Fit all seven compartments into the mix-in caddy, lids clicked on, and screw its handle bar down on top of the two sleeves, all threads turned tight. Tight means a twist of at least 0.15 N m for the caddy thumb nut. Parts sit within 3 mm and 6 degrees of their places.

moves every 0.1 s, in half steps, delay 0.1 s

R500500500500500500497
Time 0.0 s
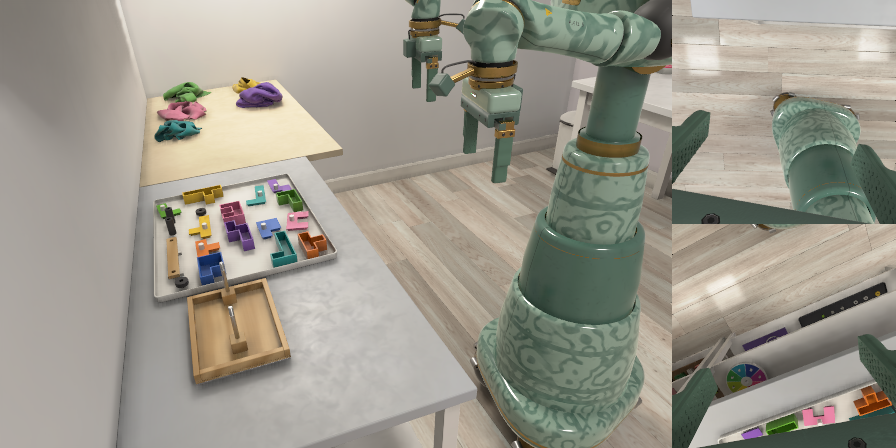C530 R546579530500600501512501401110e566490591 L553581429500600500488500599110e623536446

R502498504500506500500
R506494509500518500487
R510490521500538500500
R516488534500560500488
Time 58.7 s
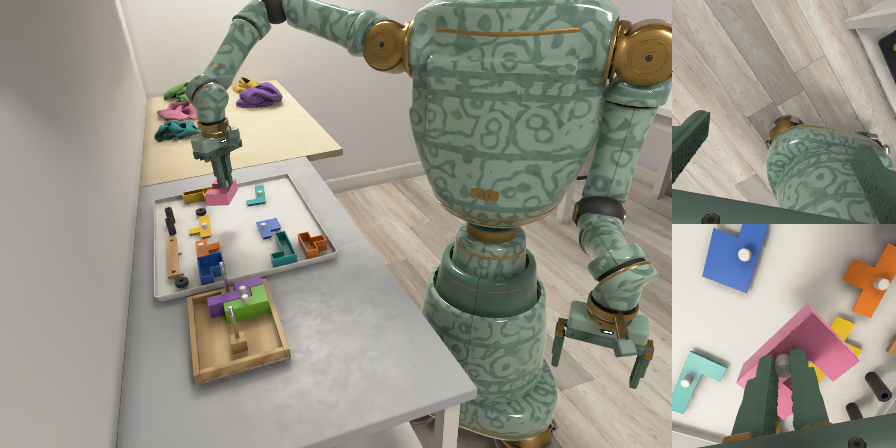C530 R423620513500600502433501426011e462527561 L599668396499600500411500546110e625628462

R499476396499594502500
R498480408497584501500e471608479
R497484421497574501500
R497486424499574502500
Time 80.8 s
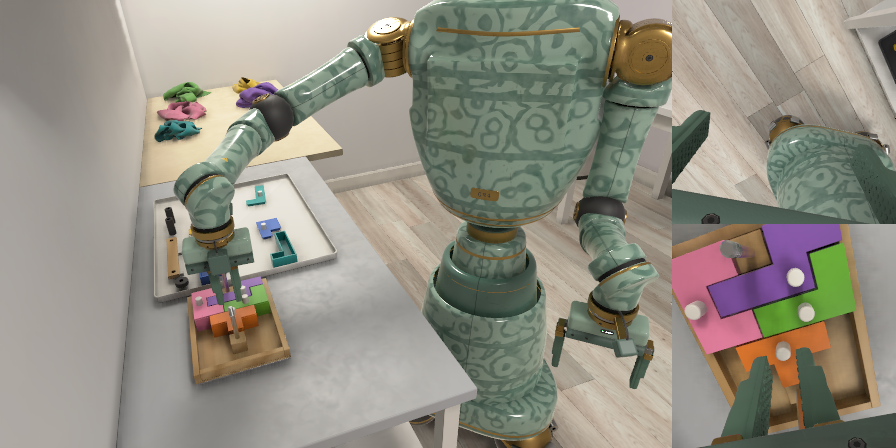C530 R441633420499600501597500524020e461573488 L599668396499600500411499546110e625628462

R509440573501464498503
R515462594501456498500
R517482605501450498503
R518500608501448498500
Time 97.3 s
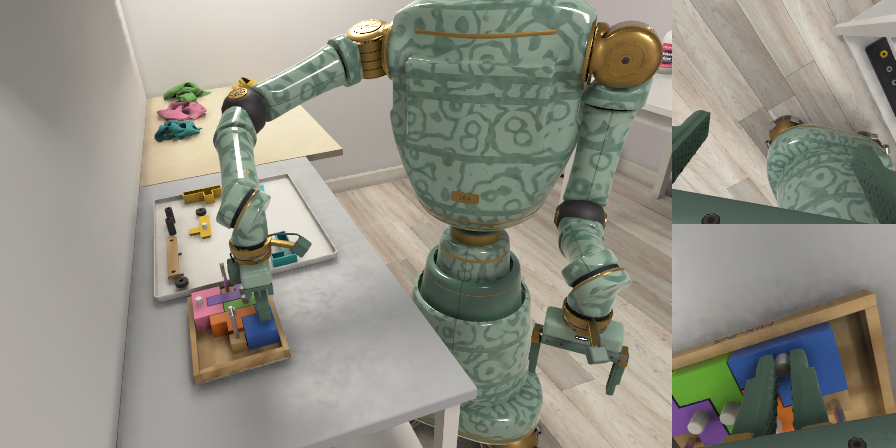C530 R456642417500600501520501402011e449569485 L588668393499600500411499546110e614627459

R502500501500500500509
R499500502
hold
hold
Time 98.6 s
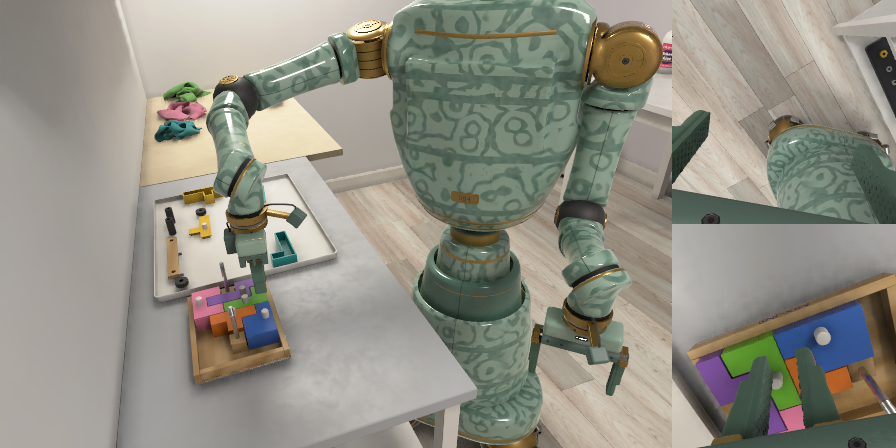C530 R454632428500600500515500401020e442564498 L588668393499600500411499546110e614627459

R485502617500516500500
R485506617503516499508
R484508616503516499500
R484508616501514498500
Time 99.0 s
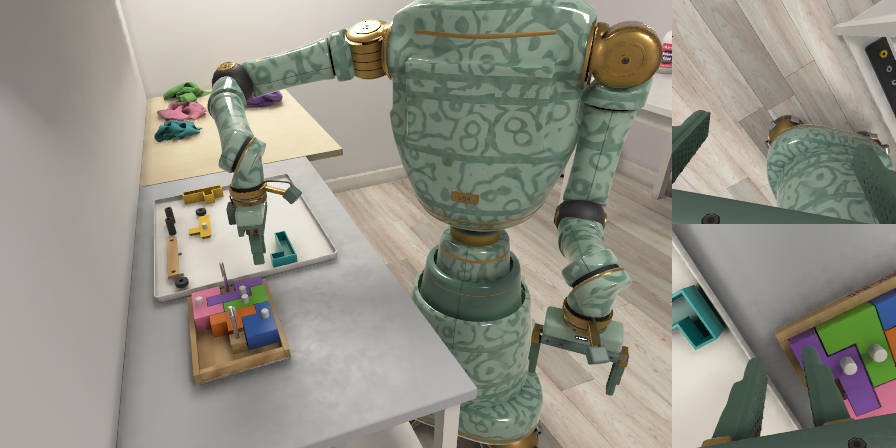C530 R451633452499600500504500400028e438562521 L588668393499600500411499546110e614627459

R482508618500514500500
R484508619500516500500
R485510617501516498500
R484510616503514499500
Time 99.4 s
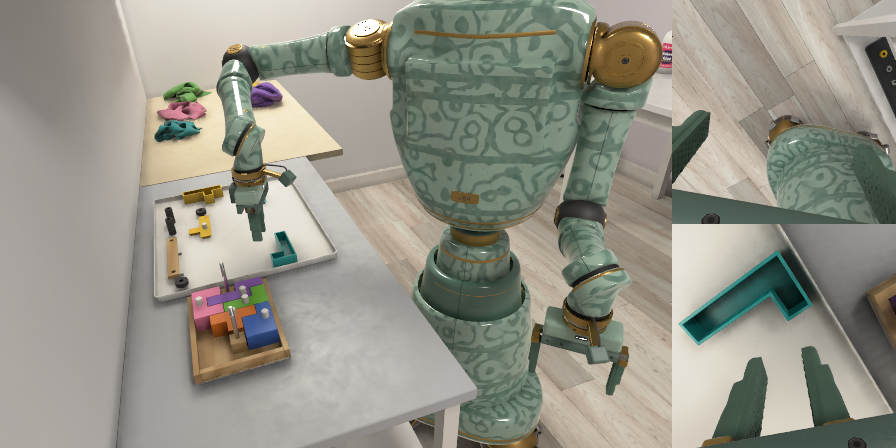C530 R447635477499600500493500400028e441556545 L588668393499600500411499546110e614627459

R484510616502514501500
R484508616500514500500
R484508616500516500500e553456576
R484510616501516498500e556460571
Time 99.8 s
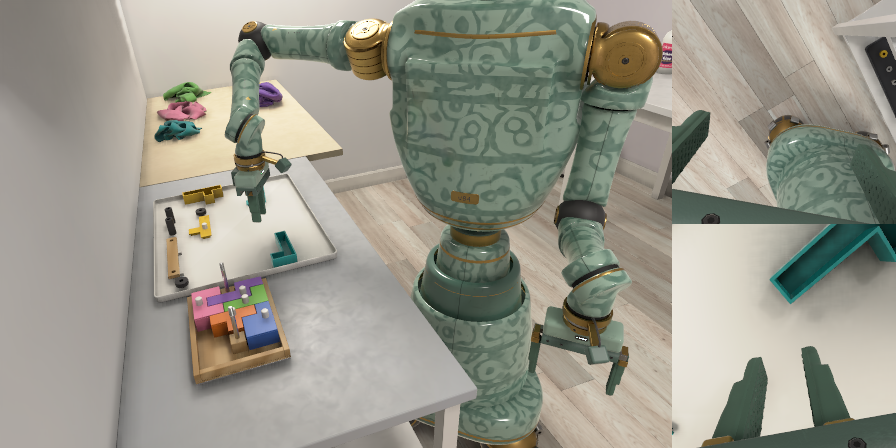C530 R444637501499600500483500402028e449546564 L588668393499600500411499546110e614627459

R485510614501514498500e558464562
R484508616502514501500e557464552
R484508616502514501500e556466546
R483508613500514500500e551472539
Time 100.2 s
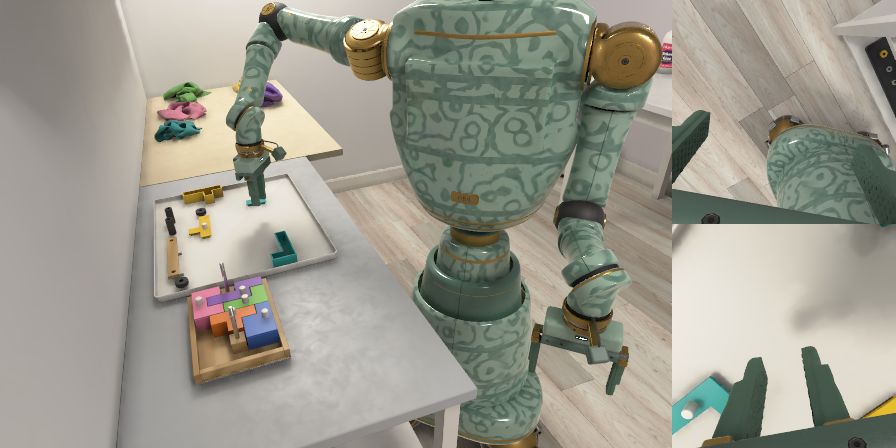C530 R441639526500600500472500404028e462538578 L588668393499600500411499546110e614628459

R483508606500514500500e546480532
R485506596500514500500e538486525
R490504570502510501500e526492515
R495502544
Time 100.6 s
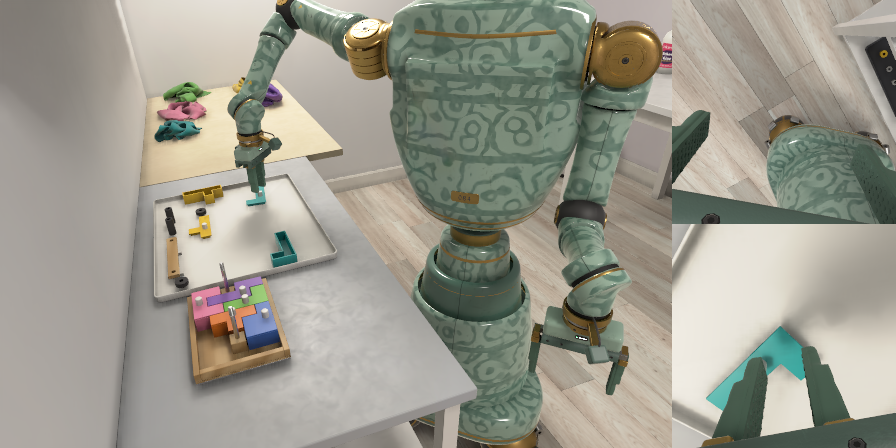C530 R437640548500600500462500407028e472533585 L588668393499600500411499545110e614627459

R498502521
R498500506500502500500
hold
R500500500500500500500
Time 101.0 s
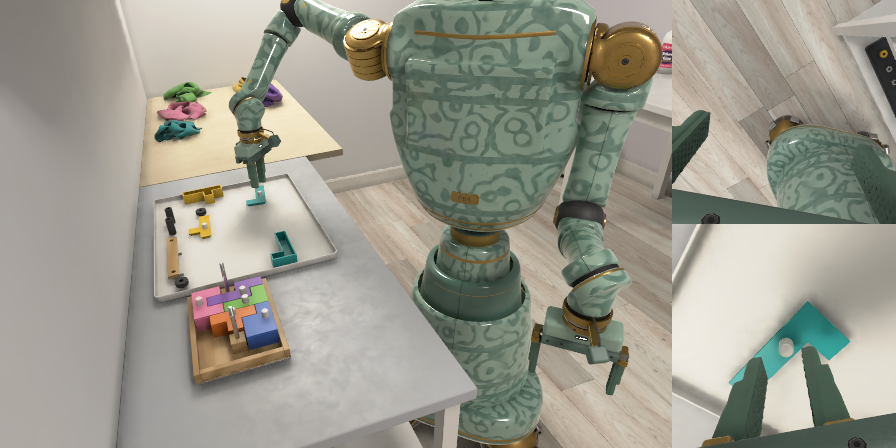C530 R436641554499600500460500408028e474533586 L588668393499600500411499545110e614628459

hold
hold
R501504498
R501512496501500498500
R499526497
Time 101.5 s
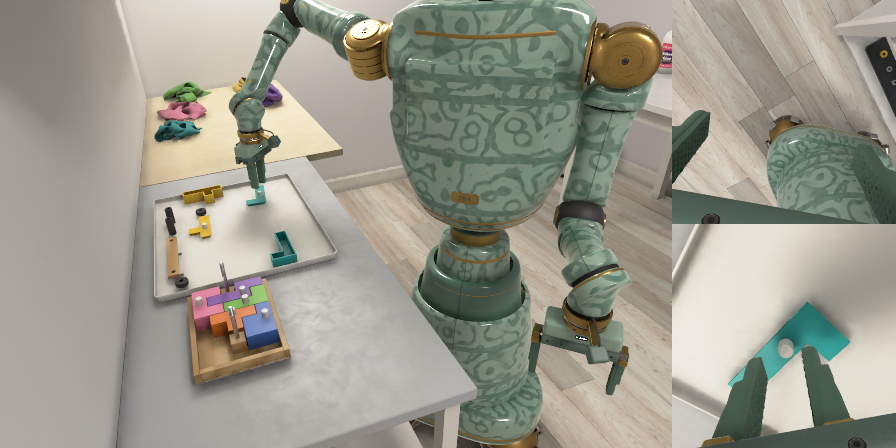C530 R436642554499600500460500408028e473533586 L588668393499600500411499546110e614628459

R499534497
R500528500
R500518500
hold
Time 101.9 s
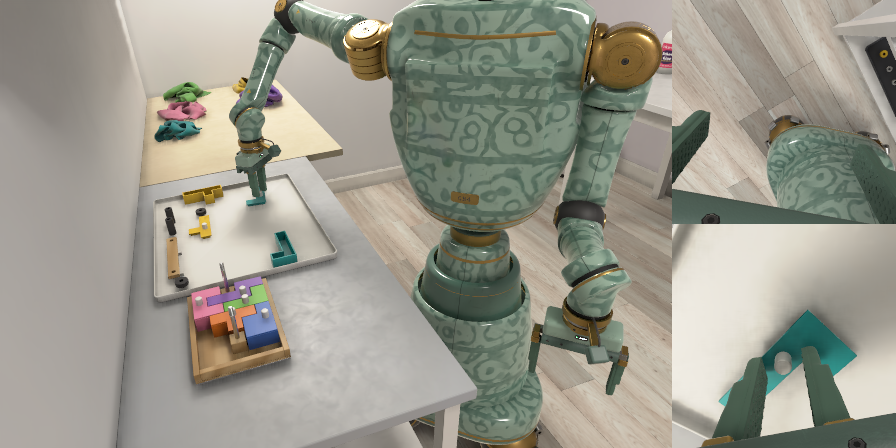C530 R436648554500600501460501408028e469536584 L588668393499600500411500546110e614628459

R500502500
hold
R502498501500500500472
R500498500
hold
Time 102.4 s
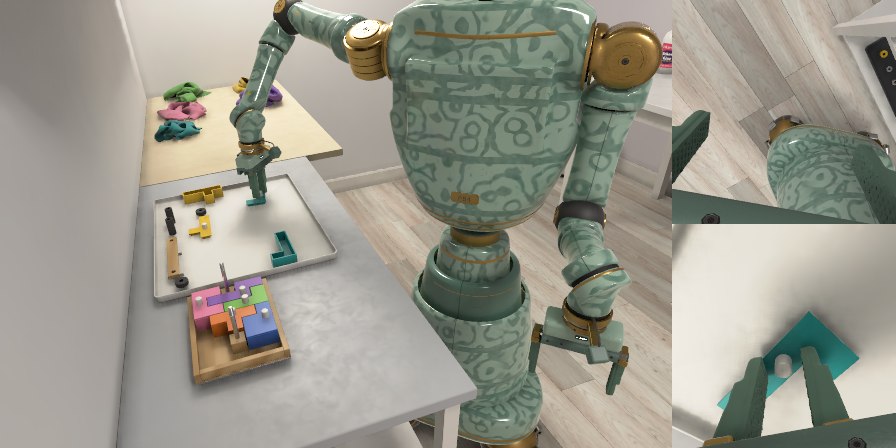C530 R436648554500600501460501408014e469537584 L588668393499600500411500546110e614628459

R500500500
hold
hold
R502464501e519484510
R501432498e535466516
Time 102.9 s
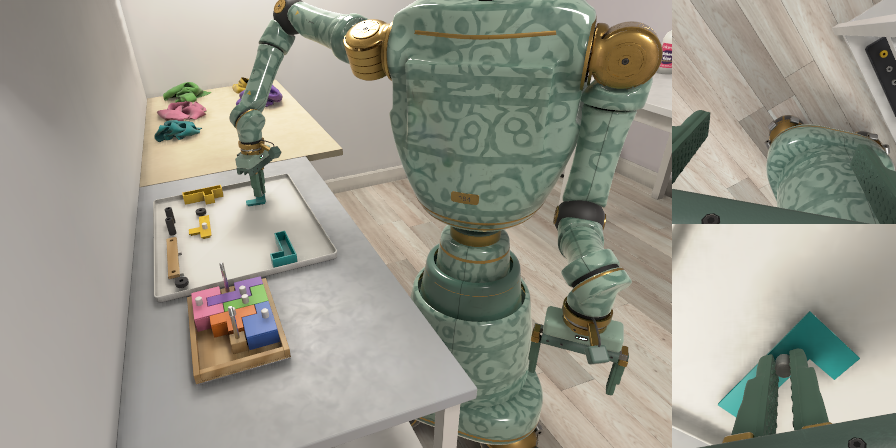C530 R436649554500600501460501408011e469537584 L588668393499600500411500546110e614628459

R508422488500498500500e534460513
R511430472e524466507
R517450444500498500500e505480496
R526470421500496500500e483494486
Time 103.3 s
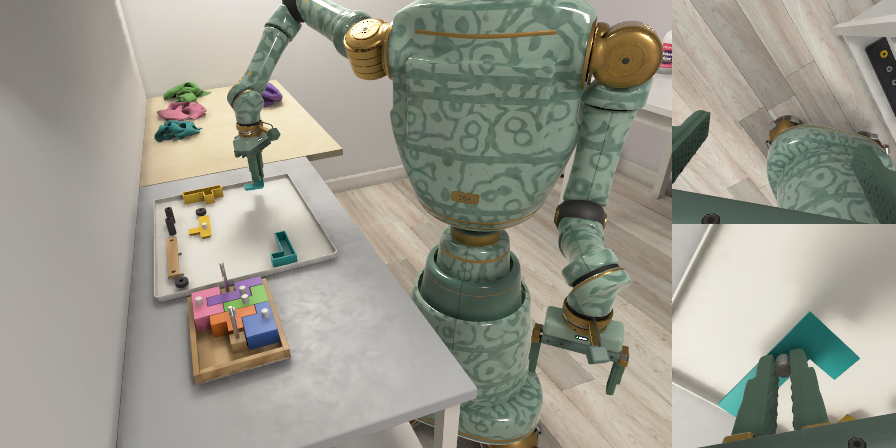C530 R437634551500600501460501408011e475529586 L588668393499600500411499545110e614627459

R532486401501494498500e460510476
R535494392501494498500e448524470
R536502390498494499500
R538506388497494501500
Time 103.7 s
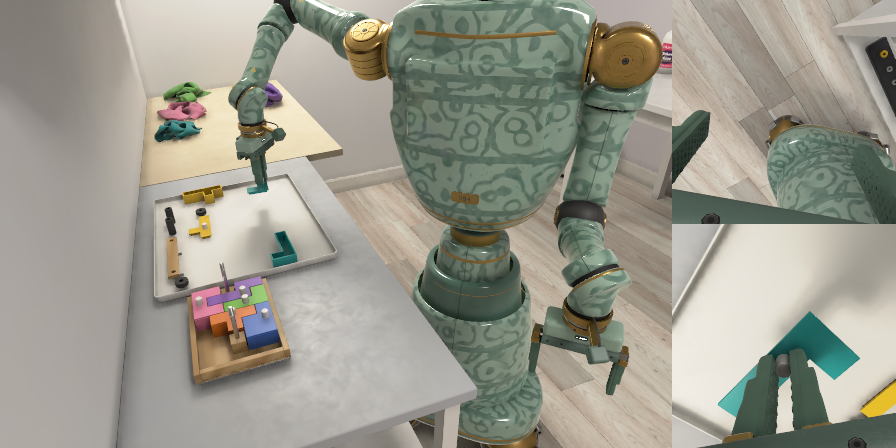C530 R443630532500600502464502407011e468531582 L588668393499600500411500546110e614628459

R538510388498494499500
R536512387498494499500
R536512387
R536512390499496502500
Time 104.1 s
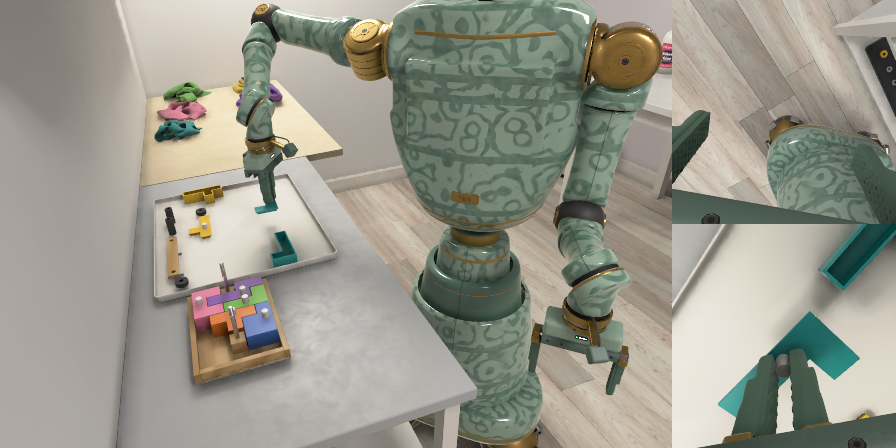C530 R451632508500600501468501405011e454541569 L588668393499600500411500546110e614628459

R534510398500494500500
R531506410
R521502435498496499500
R513500458
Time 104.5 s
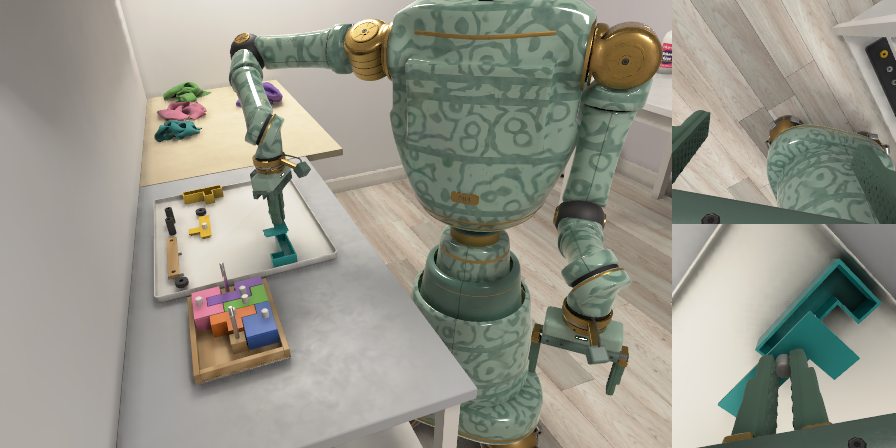C530 R458634486500600502471502404011e443554551 L587668393500600500411500546110e614628459

R508500481
hold
hold
hold
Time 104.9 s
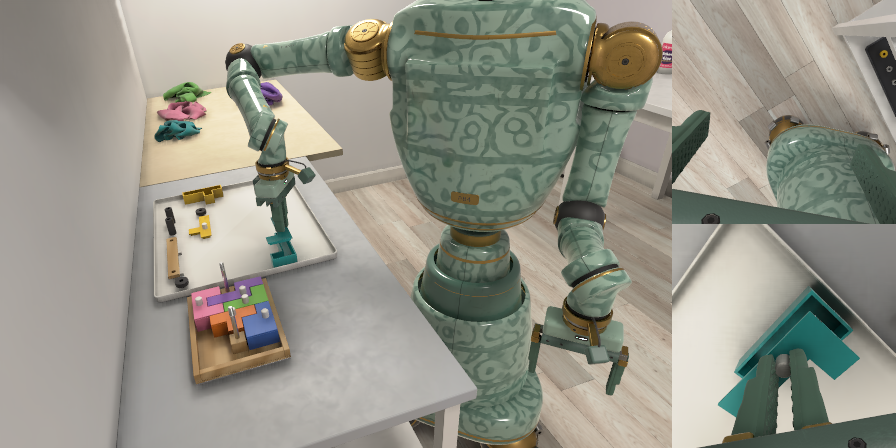C530 R460635480500600501472501404011e441557546 L588668393499600500411500546110e614628459

R501506498
R502514497
R504520493
R507524490
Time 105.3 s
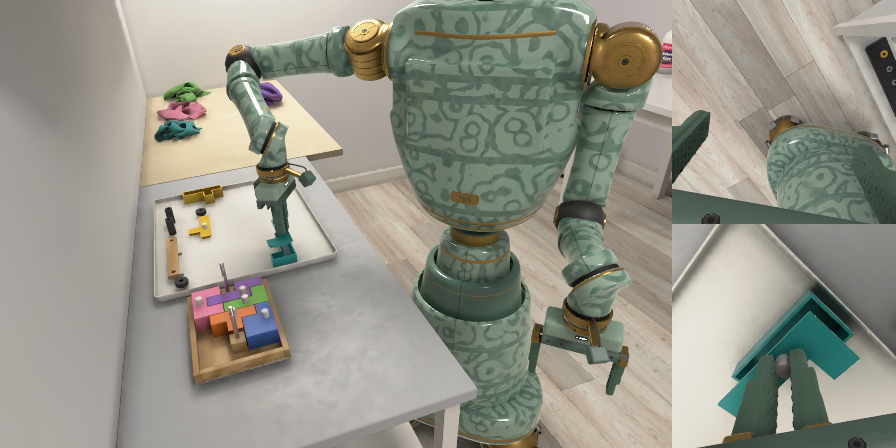C530 R460637480500600501472501404011e441558545 L588668393499600500411500546110e614628459

R507522490
R504516493
R502510497499500502500
R502508501
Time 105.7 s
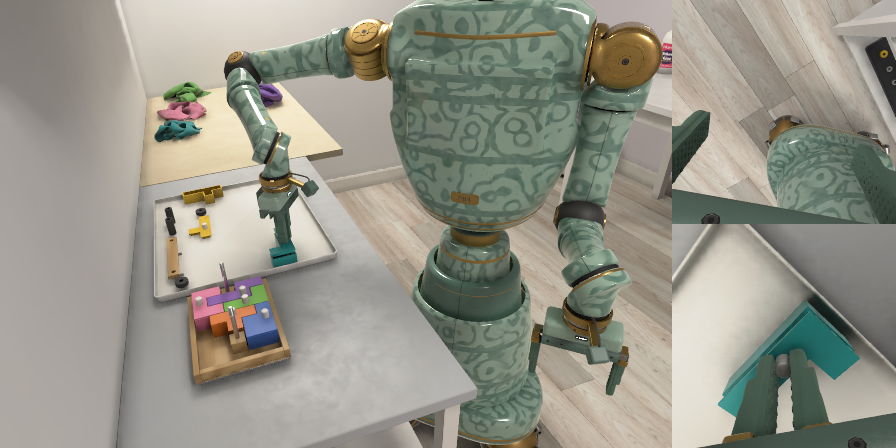C530 R461641478500600501472501404011e441561542 L588668393499600500411500546110e614628459

R502506501
R500506500
hold
hold
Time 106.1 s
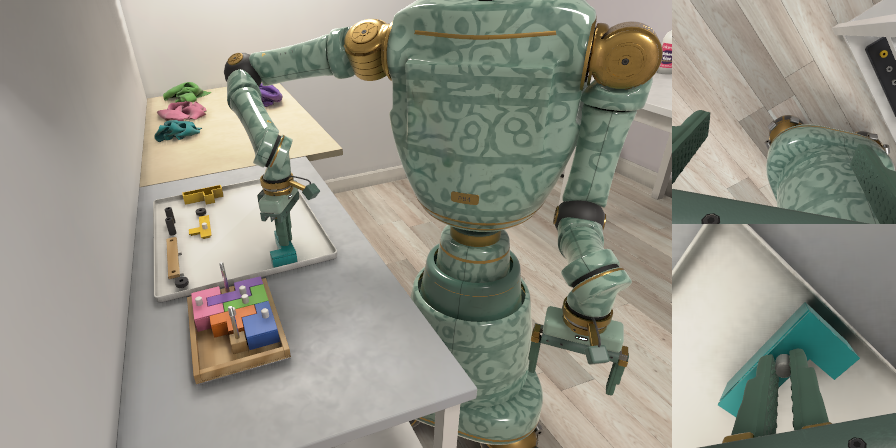C530 R461643478500600501472501404011e440561542 L588668393499600500411499546110e614628459

hold
R502502501
R502506501
R499508502
R499512502
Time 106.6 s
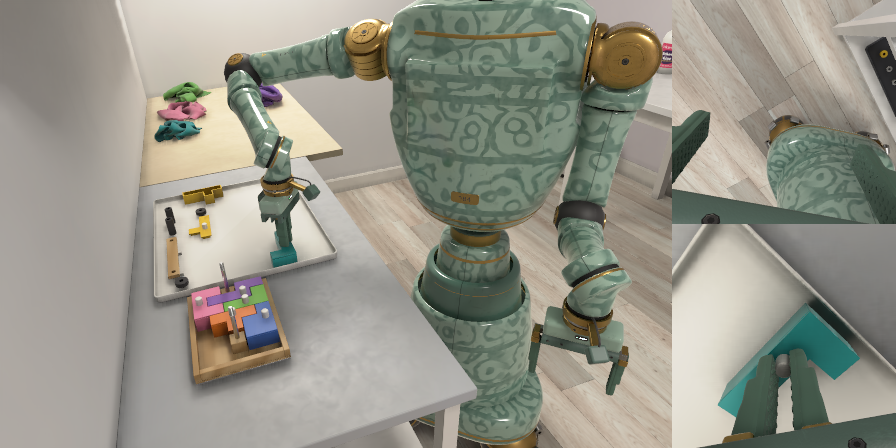C530 R461643478500600501472501404011e440562542 L588668393499600500411499546110e614628459

R499514502
R500516500
hold
hold
R499484502501500498500
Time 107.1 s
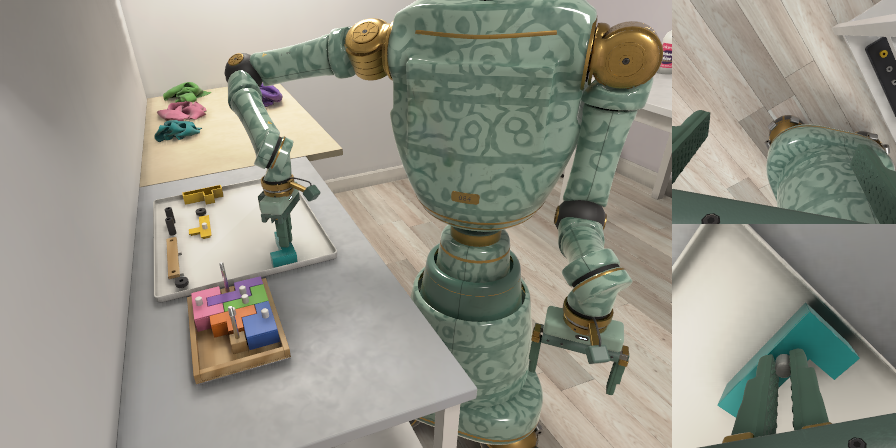C530 R461643478499600501472500404011e440562541 L588668394499600500411499546110e614628459

R500452500
R499422494500504500500
R498410484500510500500
R492418461500522500500e492484476
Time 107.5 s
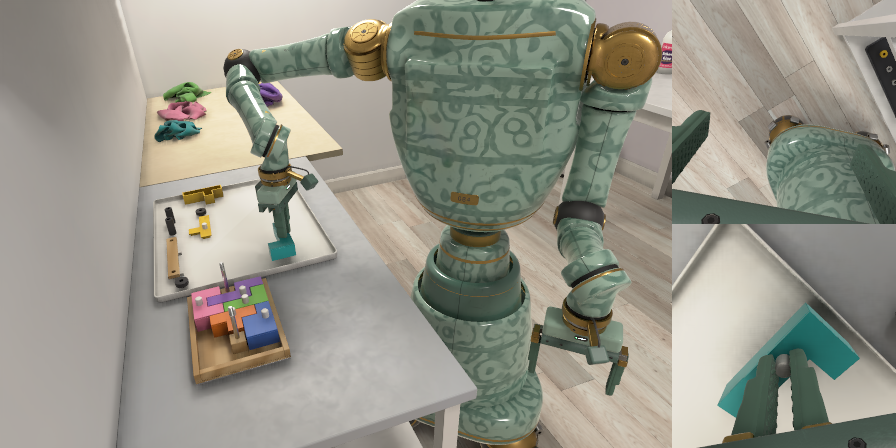C530 R461634478500600501471501404011e441559543 L587668393499600500411500545110e614628459

R487430436500536500500
R483440412502550501500
R483448398500558500500
R482456392500560500500
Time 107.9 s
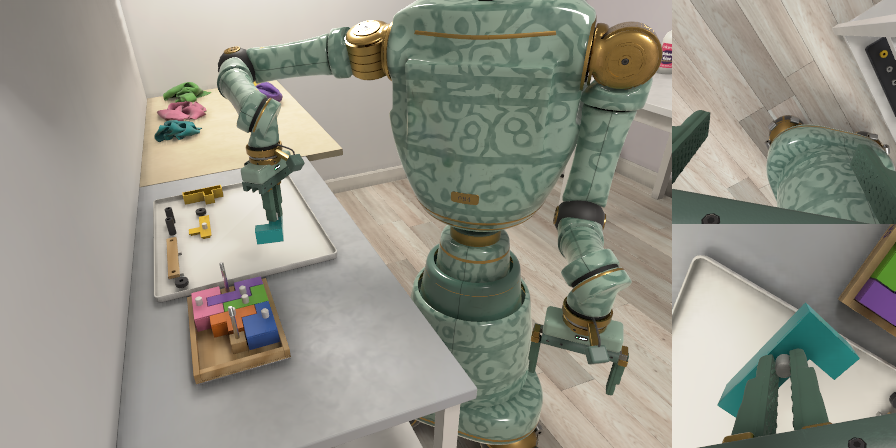C530 R458619465500600501448501414011e438558534 L588668393499600500411500546110e614628459

R482464392499560502500
R482472392499562502500
R482482392499562502500
R481490394499562502500
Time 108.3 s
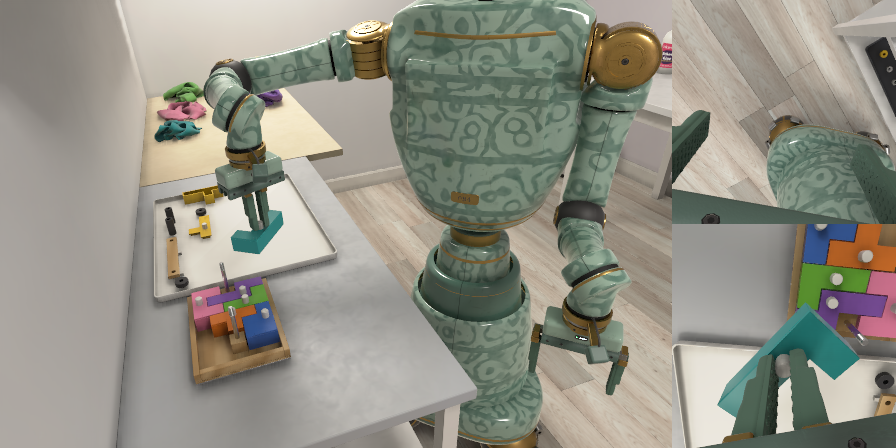C530 R455611442501600502416501446011e438560512 L588668393499600500411500546110e614628459

R481496394499562502500
R480502391499562502500
R481504394499560502500
R483504402498556503500
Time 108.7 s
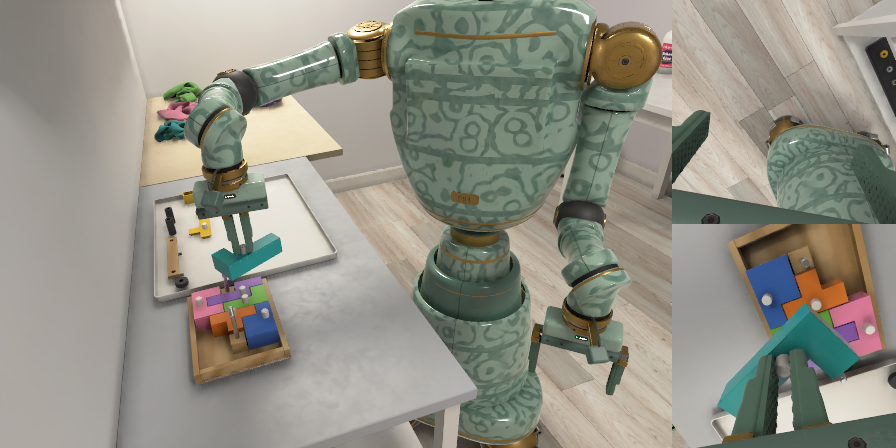C530 R451610419501600502401502489011e445561490 L588668393500600500411500546110e614628459

R483504412498550503500
R487504436498536503500
R492504461498522503500
R495504482497510501500
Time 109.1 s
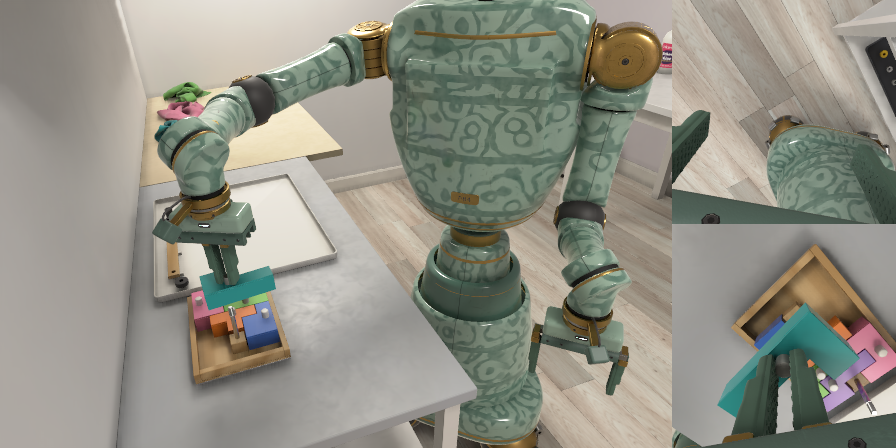C530 R448611401501600502403501525011e456560472 L588668393499600500411500546110e614628459

hold
hold
hold
R499506502501500503500
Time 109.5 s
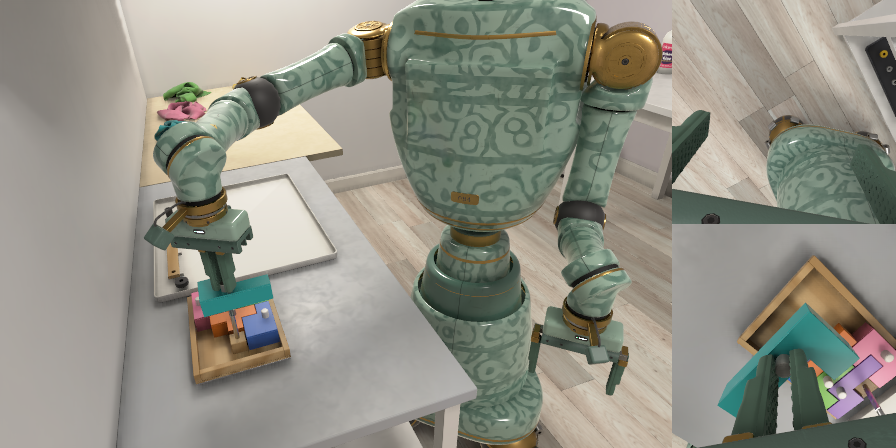C530 R447612399501600501404501529011e458560470 L588668393499600500411500546110e614628459

R499514502
R500530500
R500542500
R500552500499500502500
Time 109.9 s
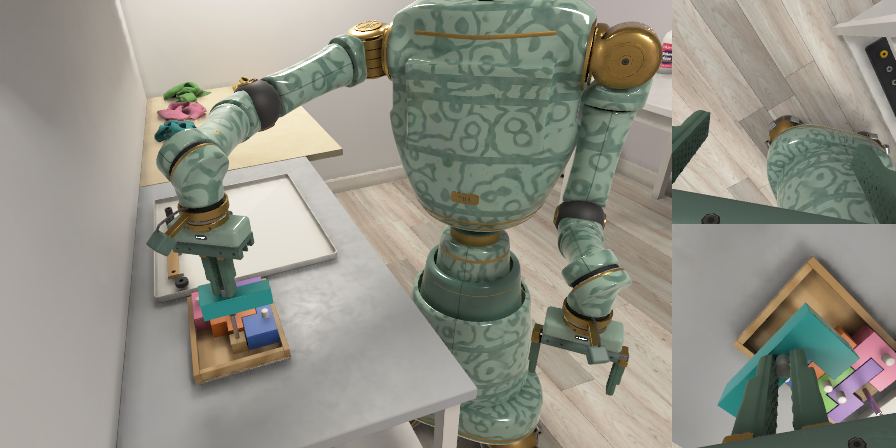C530 R447615399500600501404500529011e459561469 L588668393499600500411499546110e614628459

R501556503
R501554503
R500548500
R500536500
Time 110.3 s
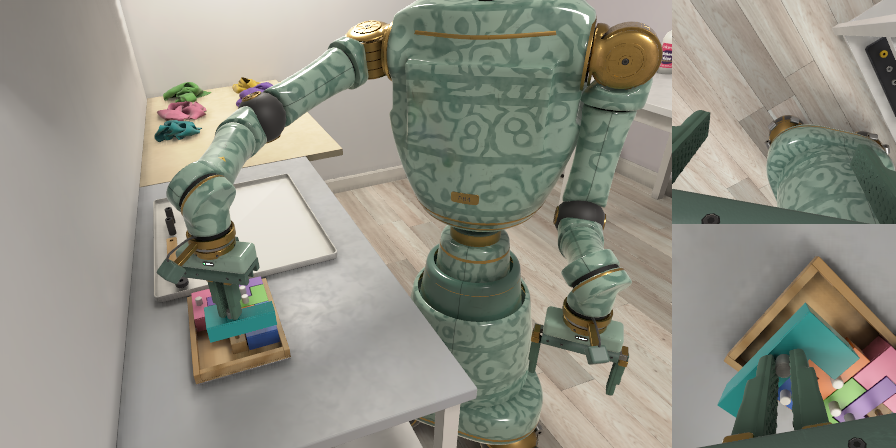C530 R447627399499600501404499529011e460567469 L588668393499600500411500546110e614628459

R502522501
hold
hold
hold
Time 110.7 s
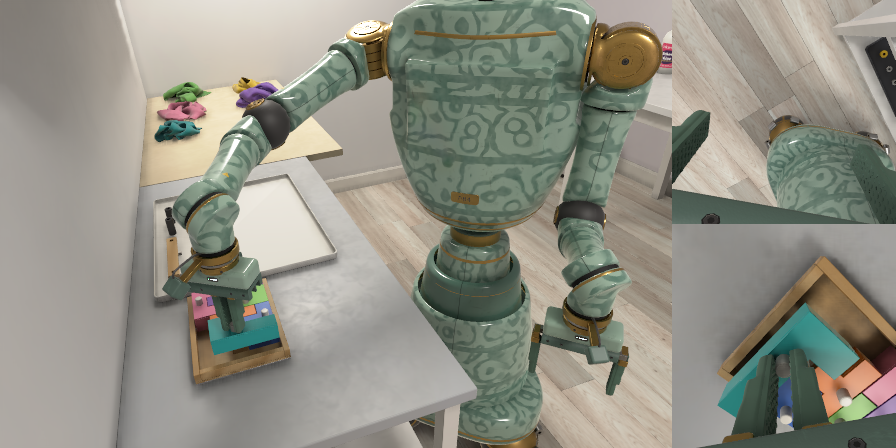C530 R447633399499600501404499529011e461570469 L588668393499600500411499546110e614628459

R500500500
R500504500
R502506501
R502506501501500498500
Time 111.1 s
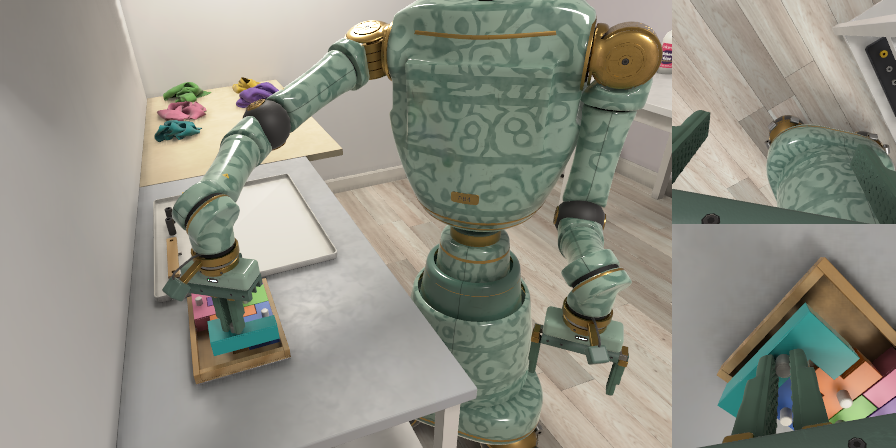C530 R447633399499600501404499529011e462570469 L588668393499600500411499546110e614628459

R502506501
R500508500
R500510500
R502508501
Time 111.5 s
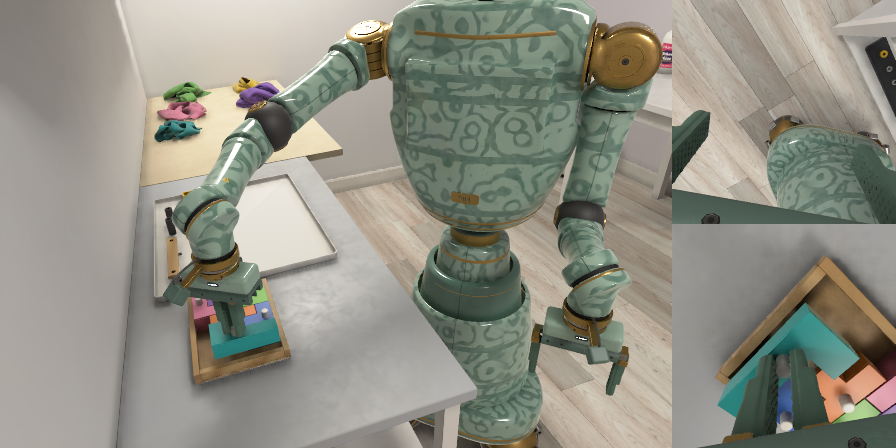C530 R447635399500600501404500529011e463571468 L588668393499600500411500546110e614628459

R502506501
R499508502
R500510500
R502508501
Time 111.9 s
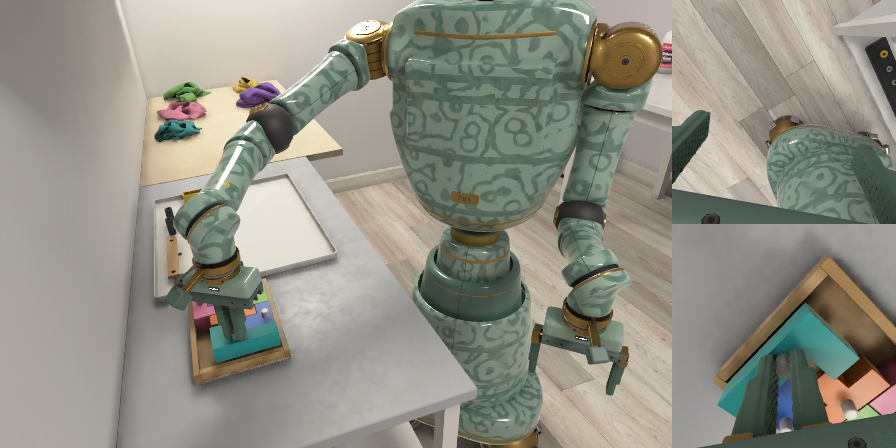C530 R447637399500600501404500529011e463572468 L588668393499600500411500546110e614628459

R502506501
R499508502
R500510500
R500510500
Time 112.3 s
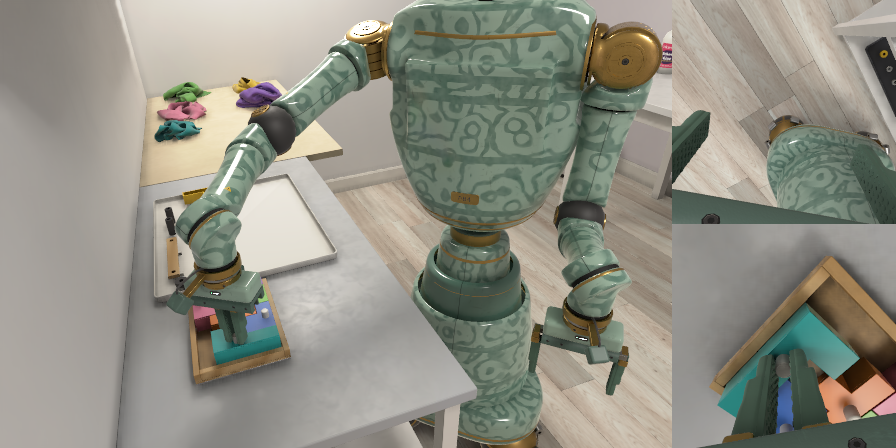C530 R447639399500600501404500529011e464573468 L588668393499600500411500546110e614628459

R502508501
R502506501
R502506501
R502506501
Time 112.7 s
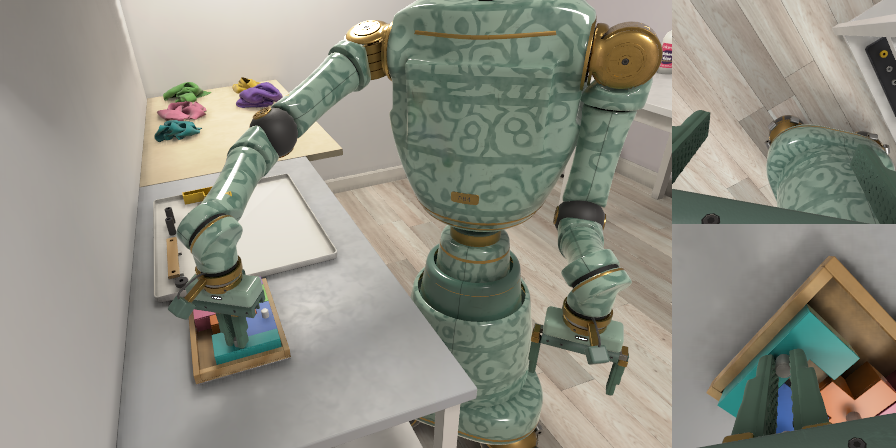C530 R447641399500600501404500529011e465574467 L588668393499600500411500546110e614628459

hold
hold
R500502500500500500510
R500502500500500500509
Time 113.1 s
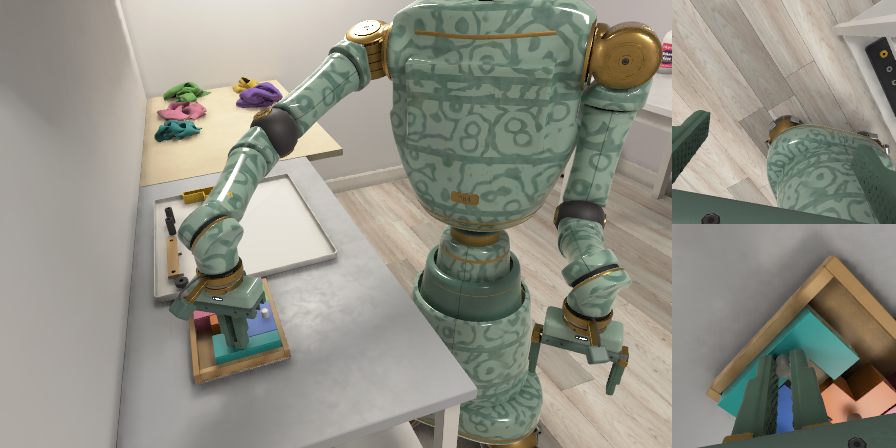C530 R447642399500600501404499529011e465574467 L588668393499600500411499546110e614628459

hold
hold
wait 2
R499474502
R499446502
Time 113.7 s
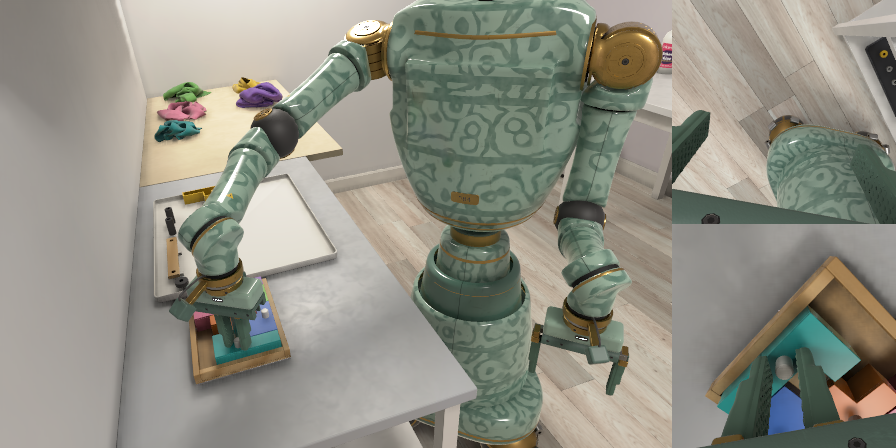C530 R447642399500600501404499529020e465574467 L588668393499600500411499546110e614628459

R499424502
R499416504
R495428516500504500500
R489448531500512500503
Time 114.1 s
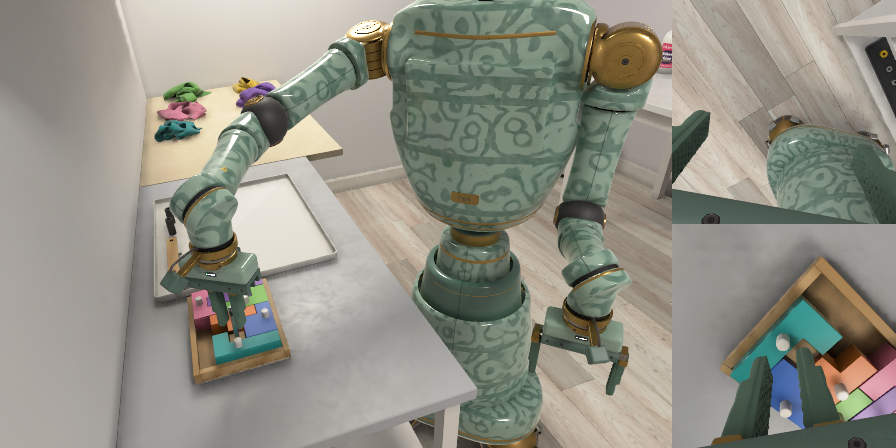C530 R447628399499600501404499529020e460568469 L588668393499600500411499546110e614628459

R479470558501522498500
R471486581501530498500e447512580
R465502597501534498500
R462510605500538500504
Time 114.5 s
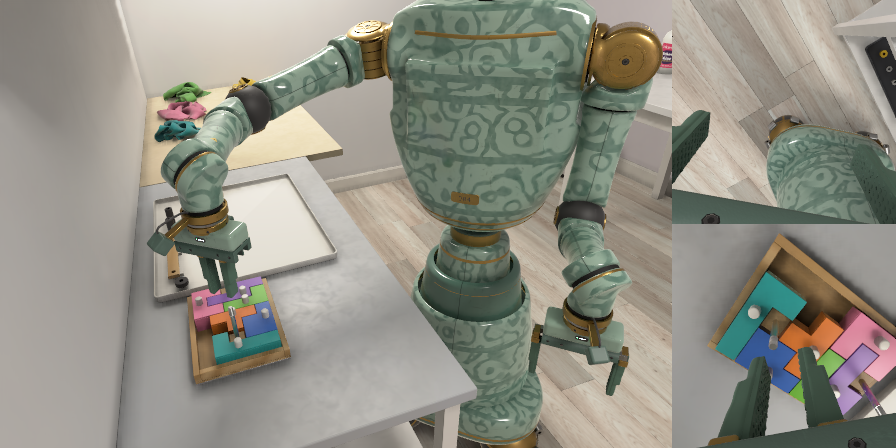C530 R443621410500600501409499543023e450566481 L588668393499600500411499546110e614628459

R461514606500540500500
R461514606501540498500
R461510606501538498500
R463506607503538499500
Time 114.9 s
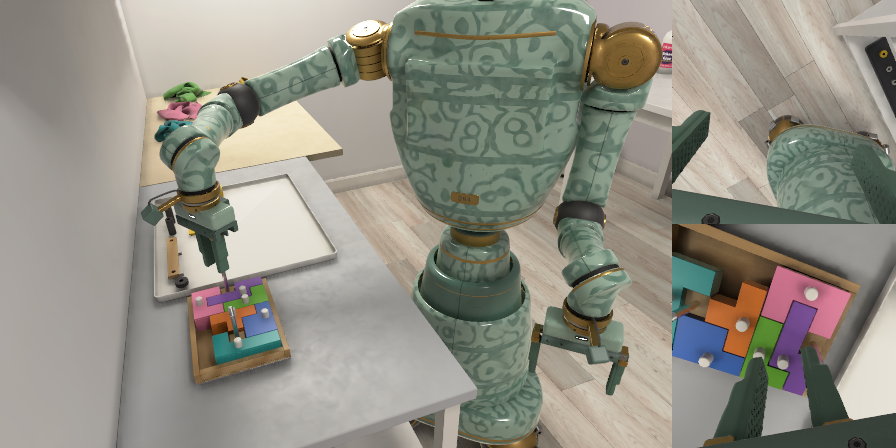C530 R435623432500600500425500566027e442569503 L588668393499600500411499545110e614628459

R464506606502540501500
R462510605500540500500
R461516606501538498500
R461520606501538498500
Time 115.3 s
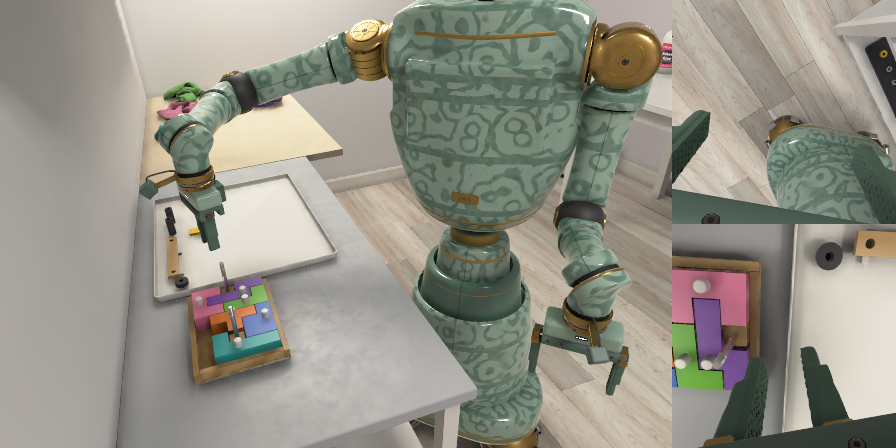C530 R427625454499600500447499585027e439567525 L588668393499600500411499546110e614628459

R462524605500540500500
R462526605500540500500
R462528605500538500500
R462530605500538500500
